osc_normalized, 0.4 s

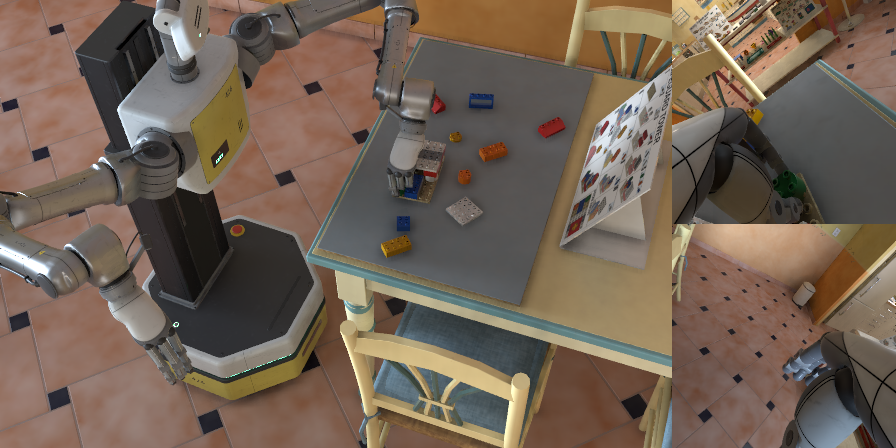R 370 -621 284, 0 0 -100, 90 -43 0, 104, tips 9 -10 133, 25 112 135, 7 113 135, -11 113 131. L 537 96 36, 1 -1 -100, -9 100 -1, 13, tips 15 -31 134, 16 -72 135, 7 -48 68, -11 -47 60. Base. Camera 1070 -1174 1608, -31 55 -78, 91 41 -7

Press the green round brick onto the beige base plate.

[0.004, 0.000, -0.002, 0.000, 0.000, 0.000, -1.00, 0.000, 0.000, 0.000, 0.000, 0.000, 0.000, 0.000, 0.000, 0.000, 0.000, 0.000, 0.000, 0.001, 0.005, 0.054, 0.000, 0.000, 0.000, 1.00, -0.019, 0.163, 0.065, -0.030, -0.159, 0.073, 0.000, 0.000, 0.000, 0.000, 0.000, 0.000, 0.000, 0.000, 0.000]
